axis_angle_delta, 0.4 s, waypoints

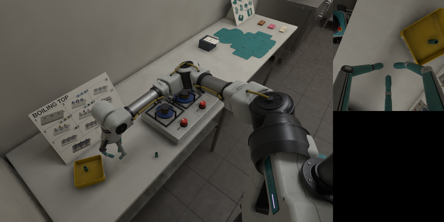R 556 -246 92, 1 0 -100, 85 -52 1, 29, tips 0 -21 199, 18 11 200, -19 10 200. Base. Camera 248 214 946, 11 -67 -73, -98 -18 1

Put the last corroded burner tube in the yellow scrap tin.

position: -16.8 -7.1 -1.4; rotation: 0.08 0.81 0.58 0.9; gripper: 3.0; thumb: 0.0 -0.1 0.1; index: 0.0 0.0 0.0; middle: 0.0 0.0 0.0
base: 0.0 0.0 0.0
